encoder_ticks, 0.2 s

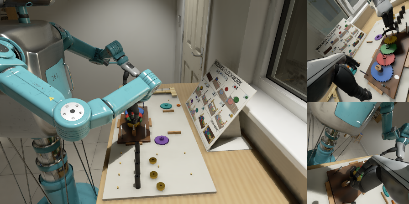R joints 63 30 -59 85 97 -89 -73, 440 -109 105, 1 0 -100, -51 86 -1, 5, tips 15 32 124, 16 59 125, 6 45 64. L joints 45 45 -47 128 41 -83 37, 436 152 135, 0 0 -100, -91 42 0, 80, tips 15 1 124, 24 -94 125, 6 -94 125. Torso joints 361. Base. Camera 480 -863 564, 5 89 -45, 100 -6 -1
2766,2389,1372,3015,3146,1036,1221,5,15,32,124,16,59,125,6,45,64,2559,2554,1517,3505,2519,1104,2471,80,15,1,124,24,-94,125,6,-94,125,361,0,0,2048

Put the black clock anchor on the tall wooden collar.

2752,2407,1382,3046,3132,1070,1281,0,18,44,120,18,47,121,6,45,63,2559,2554,1517,3505,2519,1105,2471,80,15,1,124,24,-94,125,6,-95,125,361,0,0,2048
